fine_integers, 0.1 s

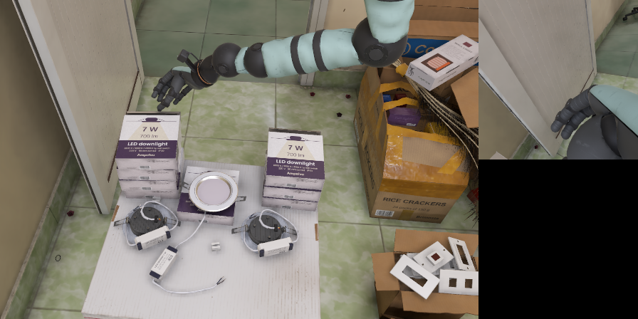R 370 -206 668, 72 19 -67, 4 -97 -24, 42, tips 14 19 124, 23 76 126, 5 76 125, -13 77 122, -34 77 109. Base. Camera 377 645 1426, -16 -62 -76, -97 23 2
37028,-20649,66751,-26673,864,-11418,4242,1356,1879,12434,2310,7600,12556,500,7643,12511,-1343,7670,12183,-3434,7699,10944,0,0,0

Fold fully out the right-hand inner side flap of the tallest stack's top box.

36973,-20880,66609,-26680,862,-11422,4412,1431,1764,12458,2321,7617,12559,500,7618,12513,-1392,7709,12179,-3451,7679,10945,-7,4,-1
